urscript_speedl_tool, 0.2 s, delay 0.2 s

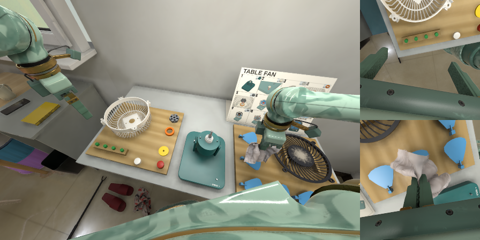R 320 428 202, 17 98 -15, -38 -7 -92, 2. L -336 288 277, 0 100 -1, 78 0 -63, 110. Base. Camera 1366, 0 79 61, 100 0 0

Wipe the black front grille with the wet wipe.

speedl(in_tool([0.225, -0.138, 0.028, 0.03, -0.28, 0.56]), a=5) # right
rq_move(255) # right
speedl(in_tool([0.000, 0.000, 0.000, 0.00, 0.00, 0.00]), a=5) # left
rq_move(0) # left
set_base([0.000, 0.000, 0.00])
